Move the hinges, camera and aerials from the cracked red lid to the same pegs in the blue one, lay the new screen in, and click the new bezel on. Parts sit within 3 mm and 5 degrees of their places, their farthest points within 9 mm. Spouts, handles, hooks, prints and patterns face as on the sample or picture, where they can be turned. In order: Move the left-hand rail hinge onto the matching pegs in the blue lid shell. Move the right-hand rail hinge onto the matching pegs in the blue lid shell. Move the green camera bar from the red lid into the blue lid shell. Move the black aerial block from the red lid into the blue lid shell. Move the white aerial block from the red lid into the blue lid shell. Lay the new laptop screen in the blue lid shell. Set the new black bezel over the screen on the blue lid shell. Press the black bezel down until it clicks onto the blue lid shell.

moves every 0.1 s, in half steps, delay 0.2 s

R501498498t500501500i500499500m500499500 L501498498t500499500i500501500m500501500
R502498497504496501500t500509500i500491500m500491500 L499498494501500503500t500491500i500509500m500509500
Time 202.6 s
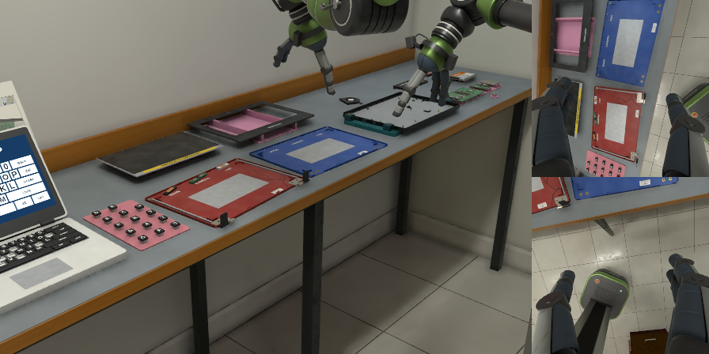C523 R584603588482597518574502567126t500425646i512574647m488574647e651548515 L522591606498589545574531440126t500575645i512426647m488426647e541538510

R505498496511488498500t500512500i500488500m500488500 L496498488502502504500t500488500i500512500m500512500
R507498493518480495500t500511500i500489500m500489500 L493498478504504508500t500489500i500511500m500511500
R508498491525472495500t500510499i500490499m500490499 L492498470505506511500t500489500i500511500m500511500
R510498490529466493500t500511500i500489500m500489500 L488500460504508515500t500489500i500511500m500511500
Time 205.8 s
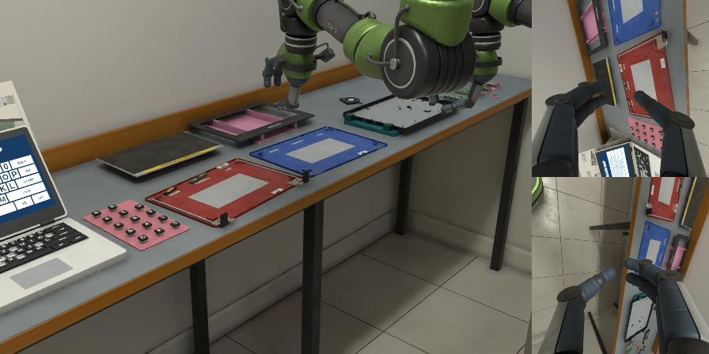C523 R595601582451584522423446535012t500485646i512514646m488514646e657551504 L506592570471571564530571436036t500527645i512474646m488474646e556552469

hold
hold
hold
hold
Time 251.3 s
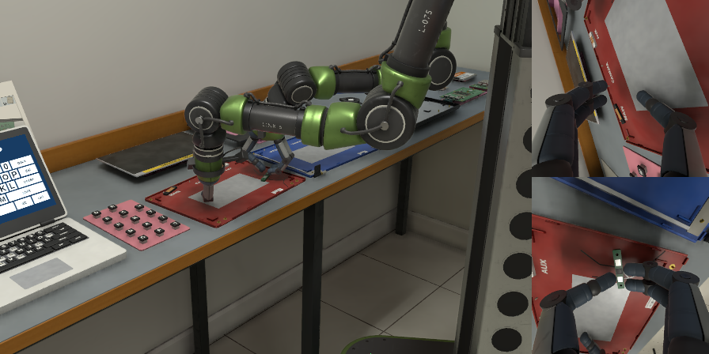C523 R501651603500600500594500467009t500486630i512513631m488513631e598592629 L465643578483565574514576437040t500531646i512474646m488474646e555590523

Lt500499500
Lt500499499
Lt500499500
Lt500498500
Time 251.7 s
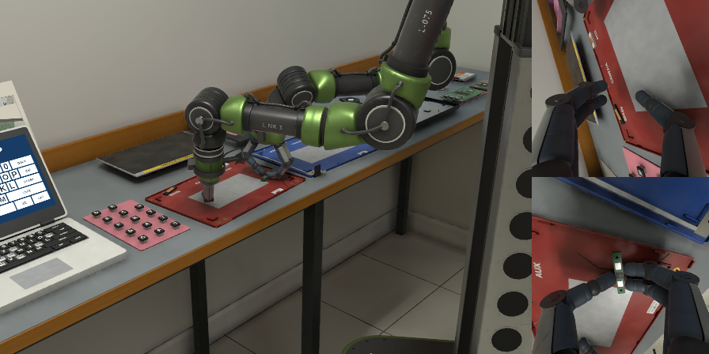C523 R500653603500600500594500467009t500486630i512513631m488513631e597592628 L465644578483565574514576437038t500529646i512474646m488474646e555590523

Lt500498500
hold
hold
R504498499
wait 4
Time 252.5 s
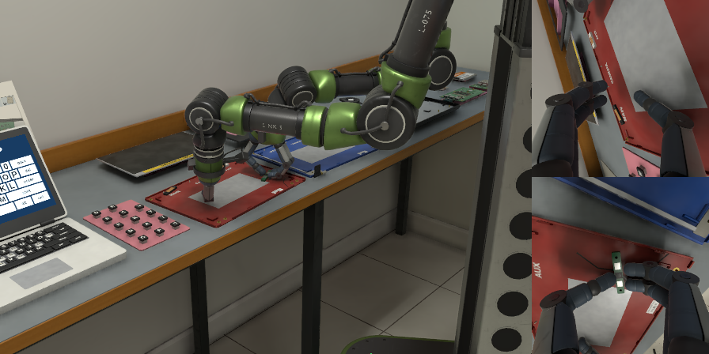C523 R501652603500600500594500467009t500486630i512513631m488513631e598592629 L465644578483565575514576437036t500528646i512474646m488474646e555590523

Rt500505500i500495500m500495500
hold
Rt500505500i500495500m500495500
Rt500501499i500499499m500499499
Rt500502498i500498498m500498498
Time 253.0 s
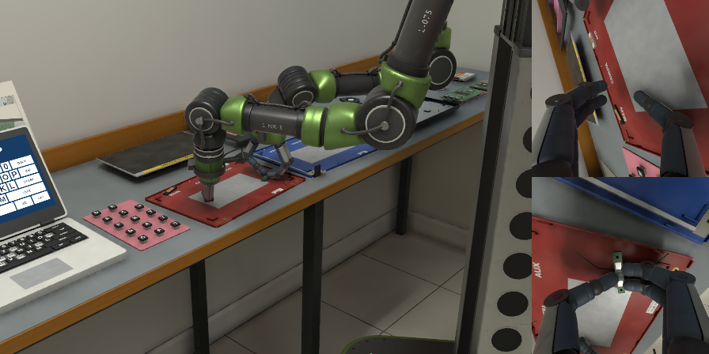C523 R501652603500600500594500467002t500490630i512509631m488509631e598592629 L465644578483565575514576437036t500528646i512474646m488474646e555590523

Rt500503498i500498498m500498498
Rt500503498i500497498m500497498
Rt500504498
hold
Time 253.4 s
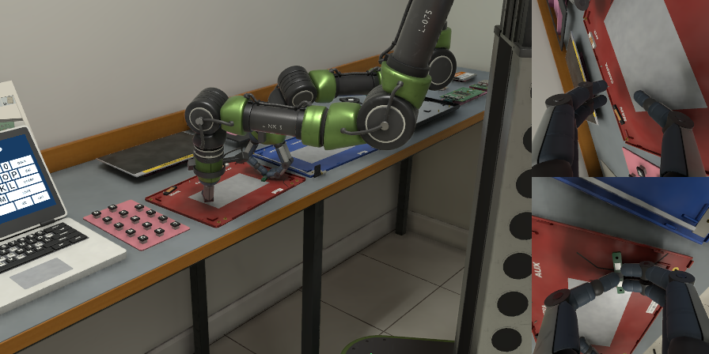C523 R501652603500600500594500467001t500490629i512509630m488509630e598592629 L465644578483565575514576437036t500528646i512474646m488474646e555590523

hold
R502498500
R502494500
R502488500
R502482500
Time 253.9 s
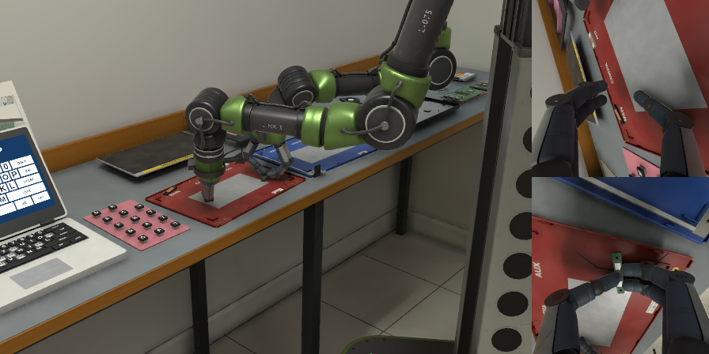C523 R501652603500600500594500467001t500490629i512509630m488509630e598592629 L465644578483565575514576437036t500528646i512474646m488474646e555590523

R502474500
R502464500
R502462500
R502472500
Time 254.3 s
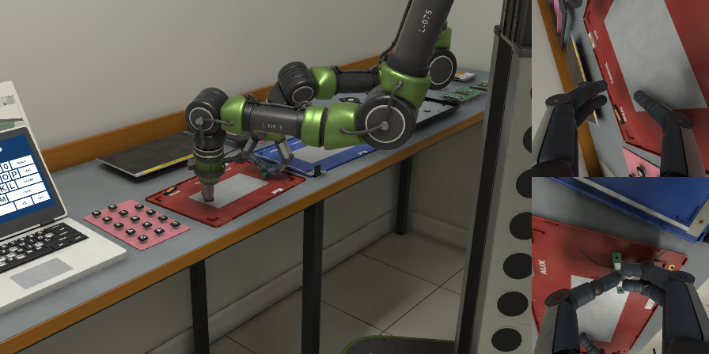C523 R501649603500600500594500467001t500490629i512509630m488509630e598592629 L465644578483565575514576437036t500528646i512474646m488474646e555590523

R500482498
hold
hold
R502498500
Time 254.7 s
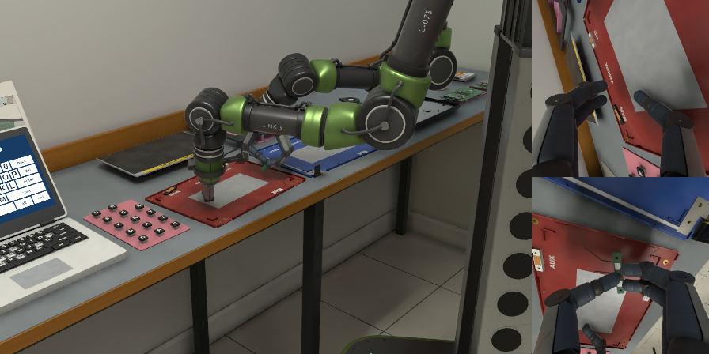C523 R501645603500600500594500467001t500490629i512509630m488509630e598592629 L465644578483565575514576437036t500528646i512474646m488474646e555590523

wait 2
R503476505500502502500
R505456514500506502500
R515446543500512500500
R525452576500518500500
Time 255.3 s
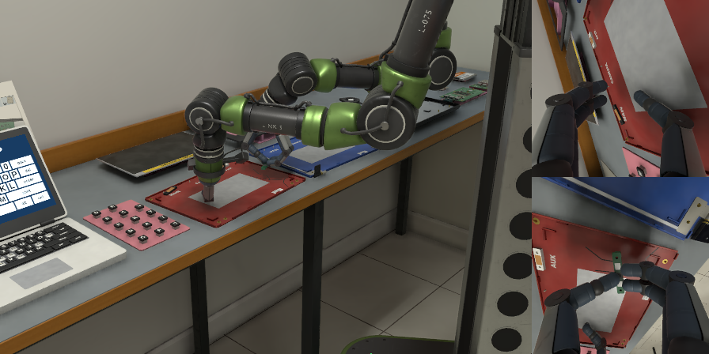C523 R501643603500600500594500466001t500490629i512509630m488509630e598592629 L465644578483565575514576437036t500528646i512474646m488474646e555590523

R533468604500520500500
R535484619500522500500
R536498624502524500500
R536504624502524500500
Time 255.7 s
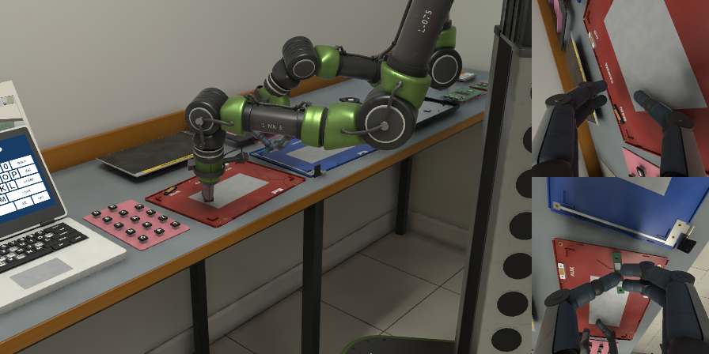C523 R504636615500600499591500458001t500490629i512509630m488509630e605591629 L465644578483564575514576437036t500528646i512474646m488474646e555590523

R538510624502524500500
R536512624502524500500
R538514626502524500500
R538518624502524500500
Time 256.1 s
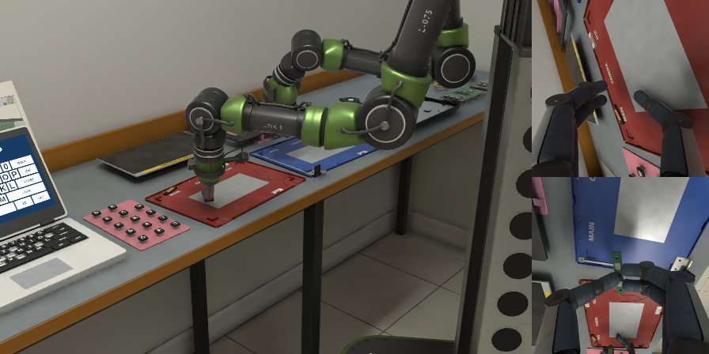C523 R510637635500600499584500446001t500490629i512509630m488509630e611590626 L465644578483565575514576437036t500528646i512474646m488474646e555590523

R537526622502524500500
R534534615502524500500
R527542593502520499500
R519546566502516500500
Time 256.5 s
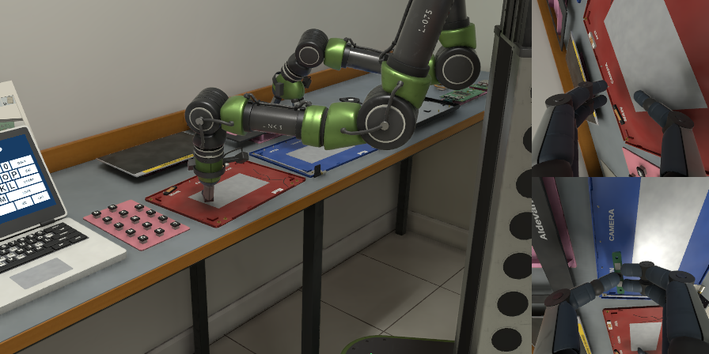C523 R516641655499600499576500435001t500490629i512509630m488509630e612590620 L465644578483565575514576437036t500528646i512474646m488474646e555590523

R512536538
R508524518
hold
hold
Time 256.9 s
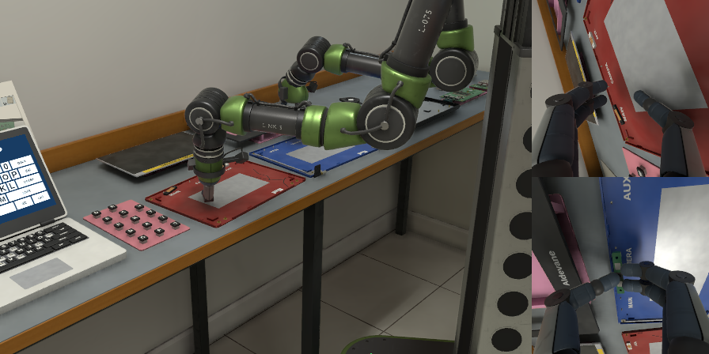C523 R518647666499600500571500429001t500490629i512509630m488509630e610590618 L465644578483565575514576437036t500528646i512474646m488474646e555590523

hold
hold
R500506498502502500500
R500510500504504501500
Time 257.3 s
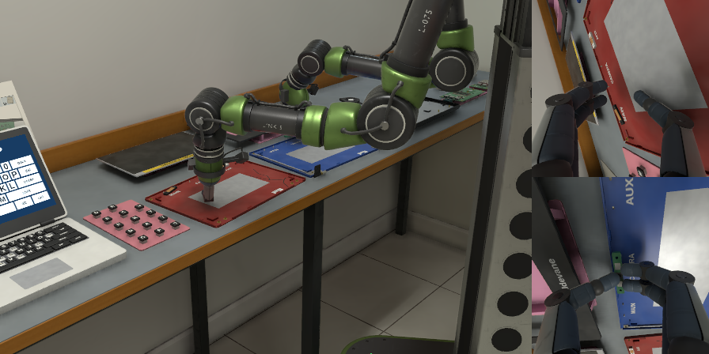C523 R519648666499600500570501429001t500490629i512509630m488509630e610590618 L465644578483565575514576437036t500528646i512474646m488474646e555590523

R502514500
R502514500
R502514499
R500512498
